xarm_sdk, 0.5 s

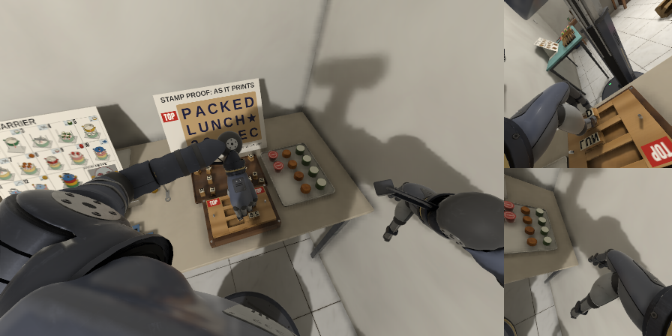R 458 -146 261, 0 0 -100, 100 0 0, 96, tips 15 -12 123, 21 106 124, 4 106 125, -13 107 122, -28 104 102. L 343 210 110, -8 -9 -99, 68 72 -12, 6, tips 15 -31 124, 16 -60 125, 6 -45 63, -10 -43 55, -22 -42 50. Base. Head 29 52. Camera 115 37 709, 53 30 -79, 49 -87 0
right.set_servo_cartesian([458.1, -146.3, 260.6, -180.0, 0.0, 90.0])
right.set_gripper_position(850)
right.move_thumb(14.9, -12.0, 123.1)
right.move_index(21.1, 105.7, 124.2)
right.move_middle(3.9, 106.3, 125.3)
right.move_ring(-12.5, 106.7, 121.6)
right.move_little(-28.1, 104.4, 102.2)
left.set_servo_cartesian([342.6, 210.2, 110.0, -173.1, 0.2, 136.5])
left.set_gripper_position(53)
left.move_thumb(15.3, -31.5, 124.0)
left.move_index(16.1, -59.7, 125.0)
left.move_middle(6.1, -45.3, 62.6)
left.move_ring(-10.4, -43.4, 55.5)
left.move_little(-22.0, -41.7, 50.5)
base.move(0.0, 0.0, 0.0)
head.move(29.4, 52.3)

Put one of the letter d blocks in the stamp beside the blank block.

right.set_servo_cartesian([458.1, -146.3, 260.6, -179.9, 0.0, 90.0])
left.set_servo_cartesian([343.3, 209.2, 99.8, -172.6, 0.1, 137.4])
left.set_gripper_position(0)
left.move_thumb(16.2, -41.3, 121.3)
left.move_index(17.6, -50.0, 122.0)
left.move_middle(6.0, -45.3, 62.5)
left.move_ring(-10.1, -42.8, 55.6)
left.move_little(-21.6, -41.7, 50.4)
